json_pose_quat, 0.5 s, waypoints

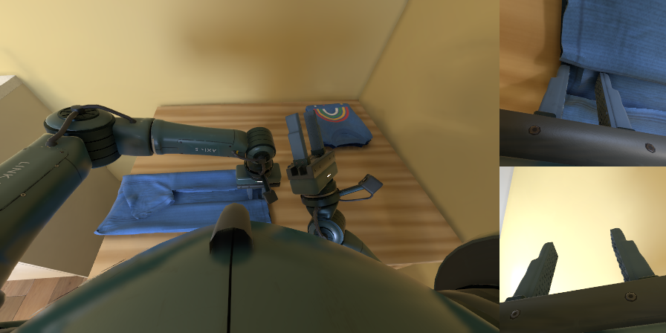R 367 -116 1058, 68 22 70, 62 -68 -39, 59. L 382 -47 775, 1 -1 -100, 1 100 -1, 29. Base. Head -4 52. Camera 104 -5 1268, 61 -4 -79, -7 -100 0
{"right": {"position": [0.367, -0.116, 1.058], "rotation": [0.398, -0.384, 0.051, -0.831], "gripper": 0.059}, "left": {"position": [0.382, -0.047, 0.775], "rotation": [0.003, 0.006, 1.000, -0.004], "gripper": 0.029}, "base": [0.000, 0.000, 0.000], "head": [-0.069, 0.907]}

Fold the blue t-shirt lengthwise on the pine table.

{"right": {"position": [0.367, -0.117, 1.058]}, "left": {"position": [0.382, -0.039, 0.772], "rotation": [0.001, 0.006, 1.000, -0.001], "gripper": 0.012}, "head": [-0.070, 0.907]}
